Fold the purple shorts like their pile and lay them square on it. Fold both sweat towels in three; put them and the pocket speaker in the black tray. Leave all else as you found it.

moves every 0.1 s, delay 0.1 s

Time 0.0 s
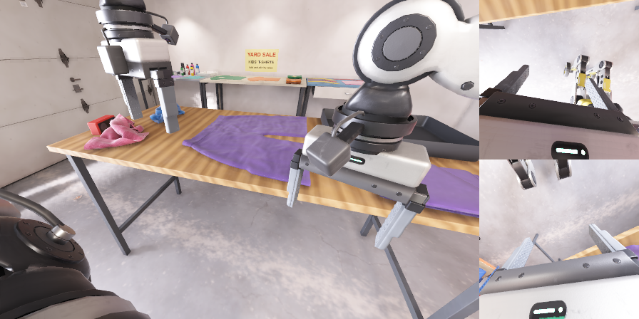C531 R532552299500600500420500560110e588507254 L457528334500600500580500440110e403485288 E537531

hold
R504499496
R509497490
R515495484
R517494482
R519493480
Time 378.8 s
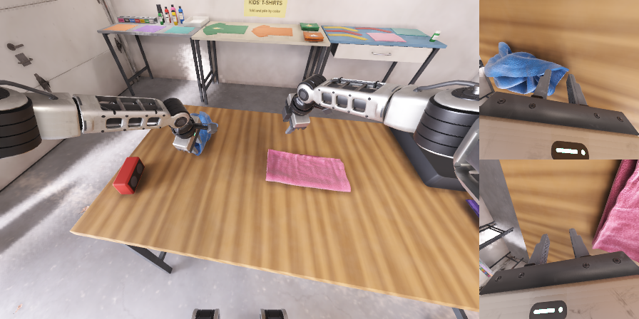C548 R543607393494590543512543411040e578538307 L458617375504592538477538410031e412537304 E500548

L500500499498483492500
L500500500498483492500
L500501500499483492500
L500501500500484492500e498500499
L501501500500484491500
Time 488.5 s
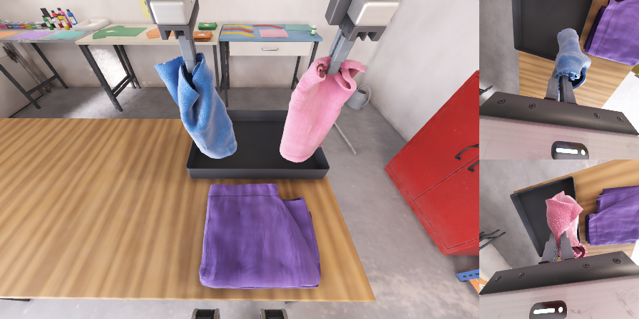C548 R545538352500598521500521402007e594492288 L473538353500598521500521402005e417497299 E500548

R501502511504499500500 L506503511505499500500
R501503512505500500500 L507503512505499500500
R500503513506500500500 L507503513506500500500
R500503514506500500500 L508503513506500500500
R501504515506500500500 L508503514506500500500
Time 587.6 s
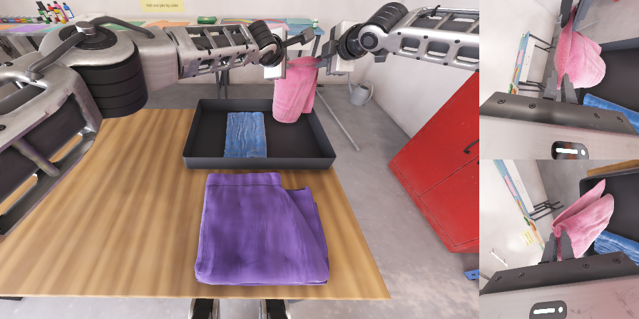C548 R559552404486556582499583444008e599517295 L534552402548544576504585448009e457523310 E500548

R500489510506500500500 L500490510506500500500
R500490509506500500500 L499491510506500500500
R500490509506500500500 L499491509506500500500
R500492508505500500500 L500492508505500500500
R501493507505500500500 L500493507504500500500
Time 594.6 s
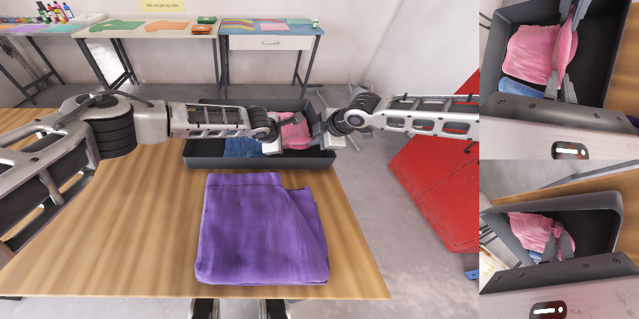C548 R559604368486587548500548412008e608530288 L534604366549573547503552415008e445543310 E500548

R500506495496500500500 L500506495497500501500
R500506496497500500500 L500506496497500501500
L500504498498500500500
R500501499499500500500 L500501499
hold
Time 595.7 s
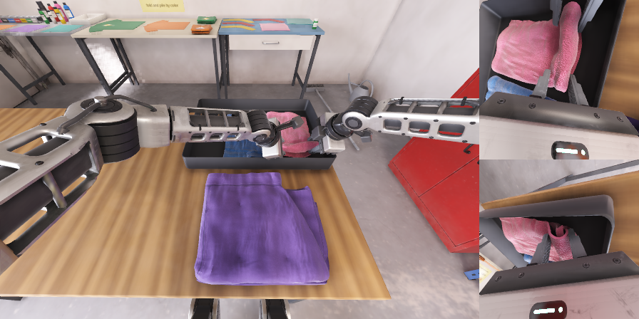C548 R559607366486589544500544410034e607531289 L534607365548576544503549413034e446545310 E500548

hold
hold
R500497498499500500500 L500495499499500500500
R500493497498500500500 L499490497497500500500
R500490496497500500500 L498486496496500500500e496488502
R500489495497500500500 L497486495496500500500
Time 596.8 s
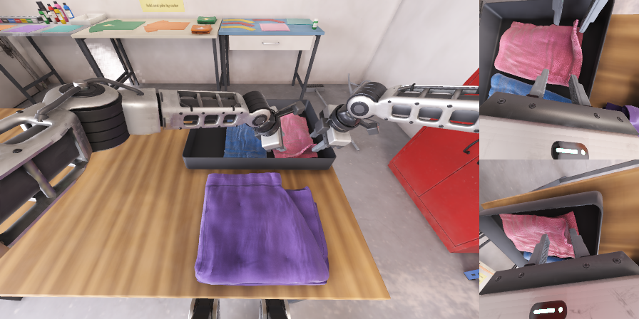C548 R559600363486592537499537407040e608528288 L532598362548580536504540408040e442538311 E500548

R501483499495500500500 L488482499495500500500
R501482501496500500500e497489502 L484482500494500500500
R502481502496500500500 L481483501494500500500
R503481503496500500500 L479484504494500500500e485490499
R503482504496500500500 L479486504495500501500
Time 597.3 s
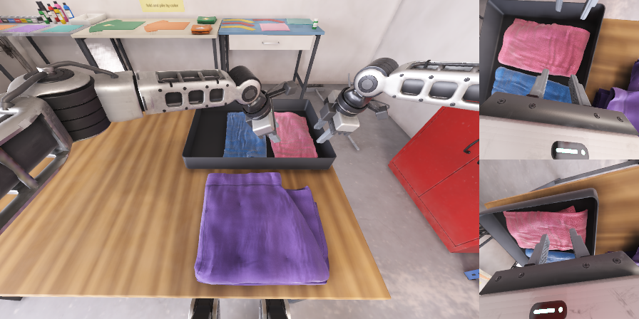C548 R560590363486595530499530405040e607523288 L525588361549583528503531405040e436534311 E500548

R503485505496500500500 L480488506496499502500
R503486507497500500500 L481490506497499503500
R504489508 L481491508498499503500
R504490510 L481492508499499504500
R504492511500501500500 L482493508499498504500
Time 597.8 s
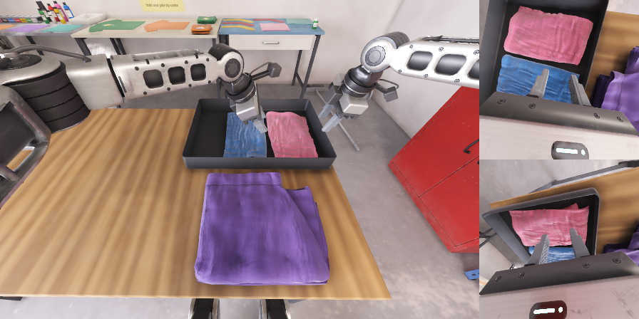C548 R562582366486596524499524403040e605520290 L514581364545586523503524403040e430530310 E500548

R504493512 L482494508499498503500
R505494512 L483496508499499503500
R504495511 L485496507499499503500
R504496510 L488497506
R503497509 L489498506499499502500
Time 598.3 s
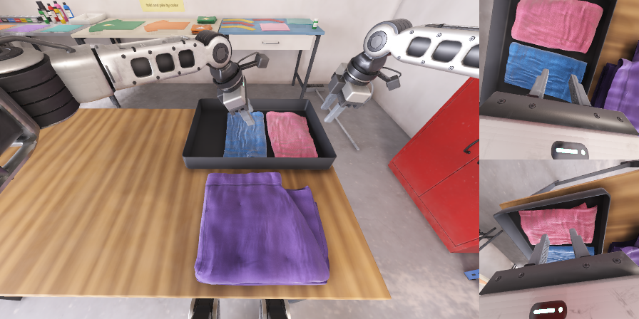C548 R564578372486596524499524403040e601520293 L505578368540589522504522403040e428528310 E500548

R502498506 L493500504
hold
L500500500
hold
hold
B499500503
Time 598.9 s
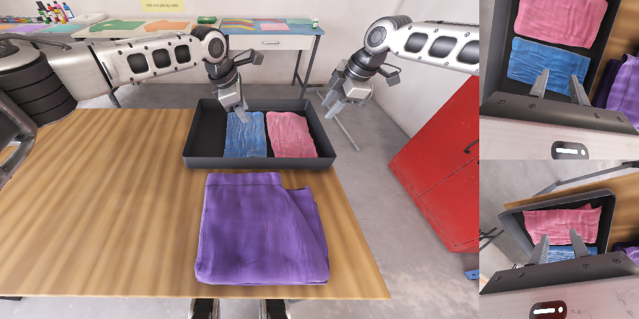C548 R565578374486596524499524403040e600520295 L502578370538590522505522402040e428527310 E500548

R500500500 B497500509
B495500517
B493500524
R499500500 B491500530
L499500500 B489500536
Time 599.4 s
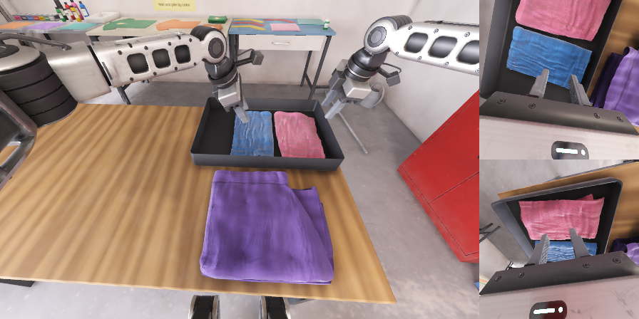C548 R565578374486596524499524403040e601520294 L502578370538590522505522402040e429527311 E500548

R499500500 B488499543
B486499549
R499500501 B484499554
B483499559
L499499499 B481499564
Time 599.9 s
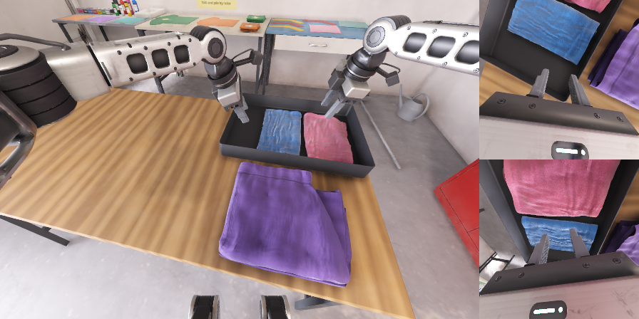C548 R564578375486596524499524403040e601520294 L502578370538590522505522402040e429527312 E500548

B480499569
B479499573
B478498576
R499500500 B477498579
L500500500 B476498582
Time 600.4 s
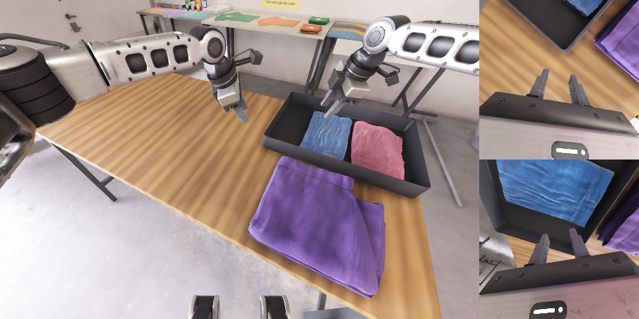C548 R564578375487596524499524403040e601520293 L502578369538590522505522402040e430527313 E500548

B475498584
B475498586
B475498586
B475498586
B475498586
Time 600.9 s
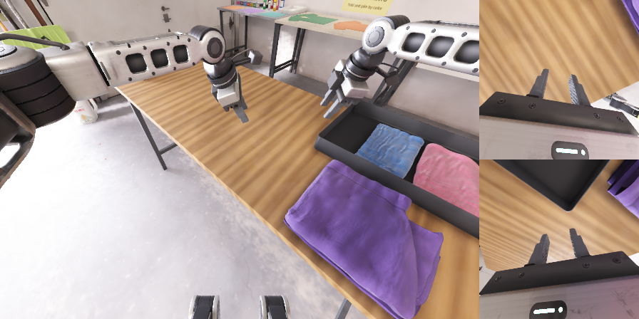C548 R564578375487596524499524403040e602520293 L502578370538590522505522402040e430527313 E500548

B475498586
B475498584
B476498582
B477498580
B478499577
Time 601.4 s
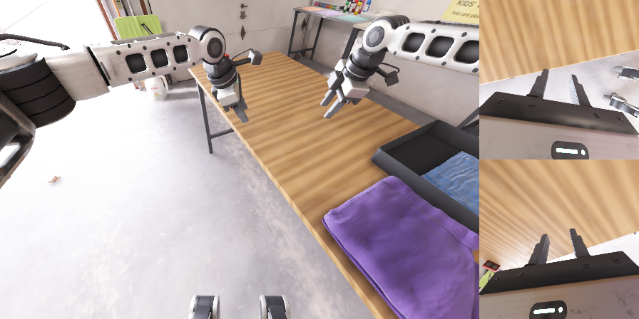C548 R564578375487596524499524403040e601520293 L502578370538590522505522402040e430527313 E500548

B479499573
B480499569
R501500500 B481499565
B482499561
B484499555
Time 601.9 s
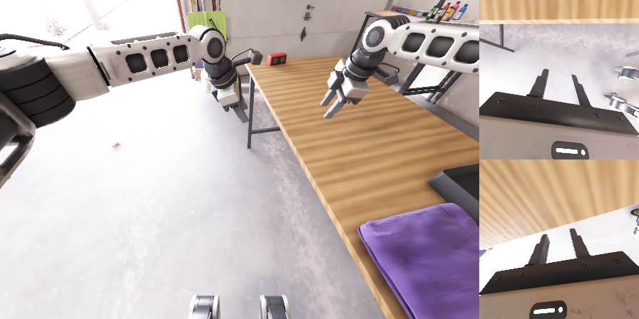C548 R564578375487596524499524403040e601520294 L502578370538590522505522402040e429527312 E500548

R501500500 L501500500 B486499549
B488499543
B489500538
B491500531
R500500499 B493500524
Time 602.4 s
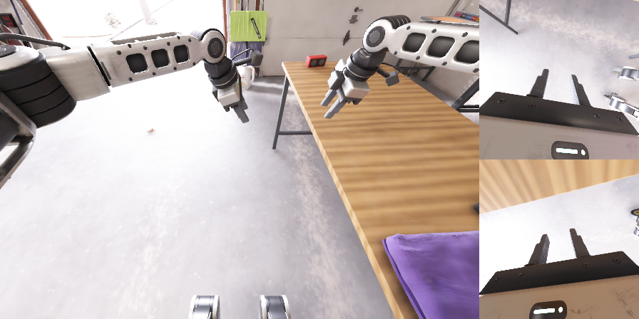C548 R564578375487596524499524403040e600520294 L502578370538590522505522402040e428527311 E500548

L501500500 B495500517
R502500500 L502501500 B497500511
hold
R501500500 B503500501
B508500499
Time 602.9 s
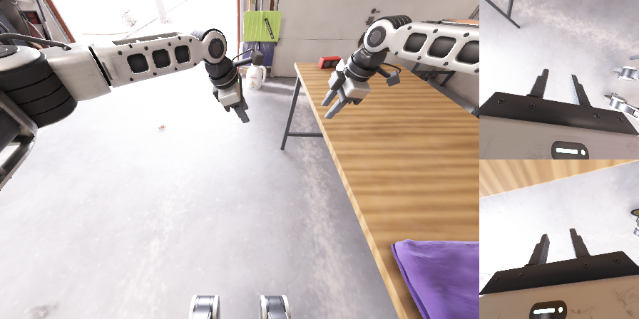C548 R565578375487596524499524403040e600520295 L502578370538590522505522403040e428527310 E500548

B515500500
R500501501 L500500501 B521500500
R500501501499500500500 B526500501
B531500500
B537500500
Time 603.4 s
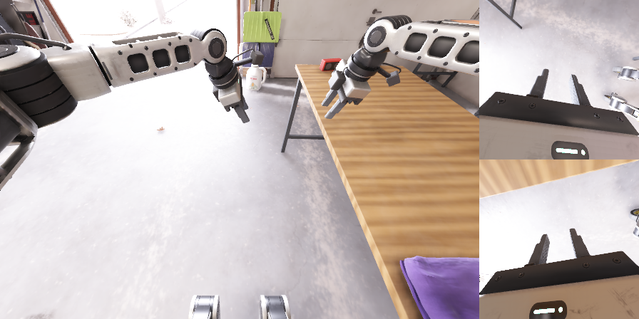C548 R565578375487596524499524403040e600520293 L502578370538590522505522403040e428527308 E500548

B542500500
B547500501
B551500501
B555500501
B559500500
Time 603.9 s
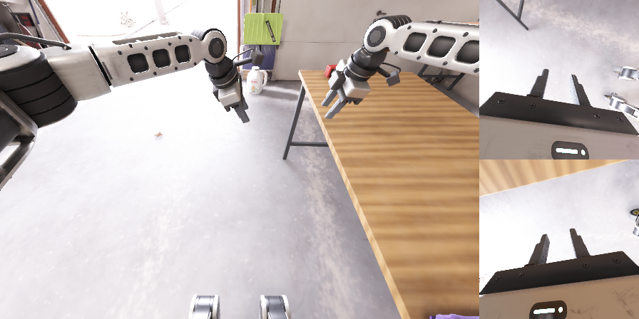C548 R565578375487596524499524403040e599520292 L502578370538590522505522403040e428527307 E500548

B563500500
B566500500
B568500501
B571500501
B573500501
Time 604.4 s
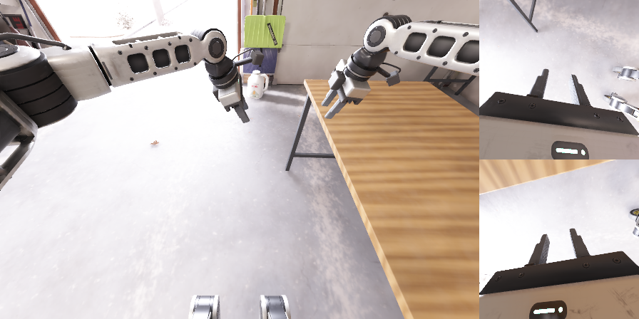C548 R565578375487596524499524403040e599520291 L502578370538590522505522402040e428527306 E500548

B574500500
B575500500
B575500501
B575500501
B575500501
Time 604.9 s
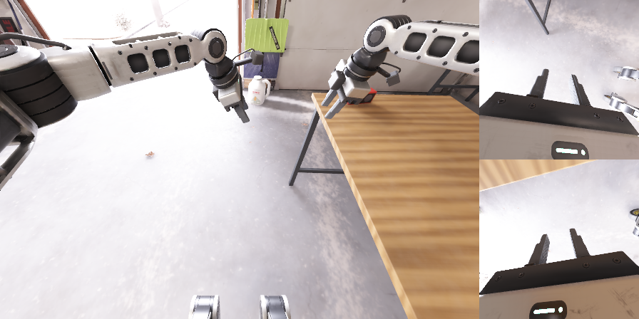C548 R565578375487596523499524403040e599520291 L502578370538590522505522402040e428527306 E500548

B575500500
B573500500
B571500501
B569500501
B566500501
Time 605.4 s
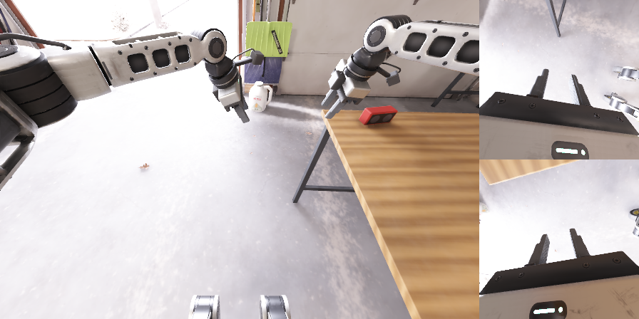C548 R565578375487596524499524403040e599520291 L502578370538590522505522402040e428527306 E500548

B563500500
B559500500
B556500500
B552500501
B547500501
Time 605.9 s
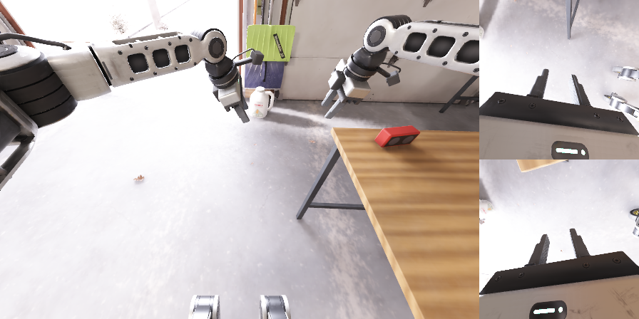C548 R565578375487596523499524403040e599520292 L502578370538590522505522402040e428527307 E500548

B542500500
B537500500
B532500500
B527500501
B522500500
